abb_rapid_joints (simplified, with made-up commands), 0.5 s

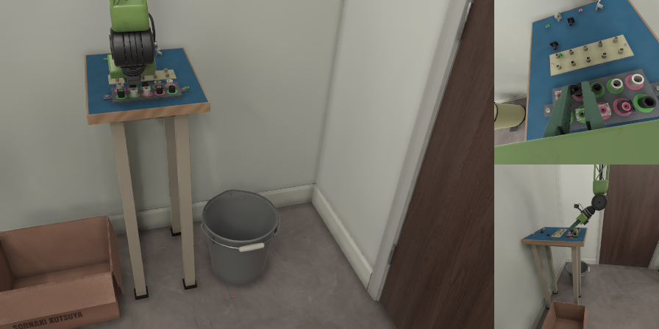R joints 14 63 117 -58 -48 -1, 846 -34 840, 52 53 -67, 71 -71 0, 19. Torso joints 816. Camera -46 -848 1401, 73 37 -58, 47 -88 4
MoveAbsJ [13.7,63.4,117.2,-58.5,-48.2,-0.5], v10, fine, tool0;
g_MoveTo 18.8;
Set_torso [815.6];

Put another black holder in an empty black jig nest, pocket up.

MoveAbsJ [13.7,64.0,116.9,-58.2,-48.3,-1.0], v10, fine, tool0;
g_MoveTo 14.0;
